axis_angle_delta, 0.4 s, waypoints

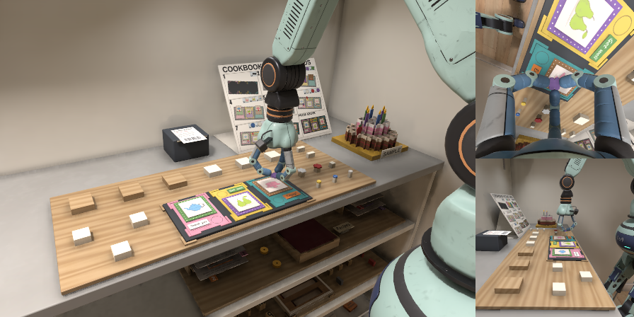R 392 -94 70, 0 -1 -100, 97 -26 0, 18, tips 0 -17 132, 14 8 132, -15 9 133. Base. Camera -33 477 460, 63 -64 -44, -71 -71 2

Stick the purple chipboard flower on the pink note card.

position: 1.4 14.5 -0.1; rotation: 0.99 -0.10 0.09 0.4; gripper: 0.3; thumb: 0.0 0.3 -0.2; index: -0.5 -0.2 -0.3; middle: 0.4 -0.2 -0.2
